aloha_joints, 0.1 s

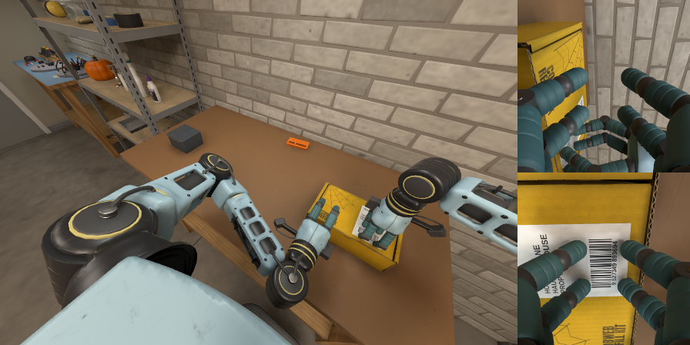R joints 92 29 -96 97 91 -85 -112, 466 -74 960, 0 0 -100, -100 -1 0, 25, tips 19 -21 131, 19 21 131, -19 20 131, -19 -20 131. L joints 62 28 -108 134 -29 -111 -83, 421 51 1008, 99 0 -14, 14 0 99, 26, tips 18 21 132, 19 -20 132, -19 -21 131, -19 20 132. Torso joints 715. Base. Head 37 46. Camera 116 48 1416, 55 41 -72, 60 -80 0
[1.088, 0.486, -1.888, 2.338, -0.507, -1.931, -1.452, 0.23, 0.018, 0.021, 0.132, 0.019, -0.020, 0.132, -0.019, -0.021, 0.131, -0.019, 0.020, 0.132, 1.603, 0.502, -1.674, 1.690, 1.583, -1.480, -1.963, 0.23, 0.019, -0.021, 0.131, 0.019, 0.021, 0.131, -0.019, 0.020, 0.131, -0.019, -0.020, 0.131, 0.715, 0.000, 0.000, 0.000, 0.642, 0.806]

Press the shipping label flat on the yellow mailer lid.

[1.075, 0.490, -1.884, 2.342, -0.652, -1.941, -1.502, 0.39, 0.019, 0.030, 0.131, 0.019, -0.030, 0.131, -0.019, -0.030, 0.131, -0.019, 0.031, 0.131, 1.650, 0.513, -1.640, 1.696, 1.633, -1.535, -1.971, 0.48, 0.019, -0.036, 0.131, 0.019, 0.032, 0.131, -0.019, 0.031, 0.130, -0.019, -0.037, 0.131, 0.714, 0.000, 0.000, 0.000, 0.640, 0.806]
